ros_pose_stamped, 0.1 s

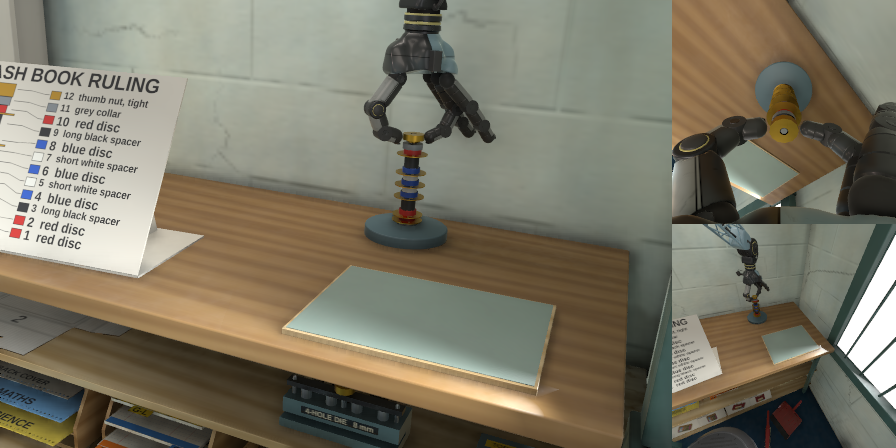R 853 -310 169, 0 0 -100, 86 -51 0, 41, tips 0 -33 158, 30 121 160, 0 31 160, -30 124 157. Base. Camera -73 -927 385, 73 61 -32, 65 -76 5
pose: {position: {x: 0.8528, y: -0.3098, z: 0.1685}, orientation: {x: 0.869, y: 0.494, z: 0.002, w: 0.002}}
gripper: {position: 0.0406}
thumb: {thumb_x: 0.0000, thumb_y: -0.0332, thumb_z: 0.1579}
index: {index_x: 0.0303, index_y: 0.1211, index_z: 0.1602}
middle: {middle_x: 0.0000, middle_y: 0.0307, middle_z: 0.1603}
ring: {ring_x: -0.0303, ring_y: 0.1242, ring_z: 0.1570}
base: {forward: 0.0000, left: 0.0000, turn_left: 0.000}

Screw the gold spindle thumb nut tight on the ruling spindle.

pose: {position: {x: 0.8529, y: -0.3097, z: 0.1685}, orientation: {x: 0.857, y: 0.516, z: 0.002, w: 0.001}}
gripper: {position: 0.0301}
thumb: {thumb_x: 0.0000, thumb_y: -0.0280, thumb_z: 0.1579}
index: {index_x: 0.0303, index_y: 0.1243, index_z: 0.1567}
middle: {middle_x: 0.0000, middle_y: 0.0264, middle_z: 0.1603}
ring: {ring_x: -0.0303, ring_y: 0.1244, ring_z: 0.1568}
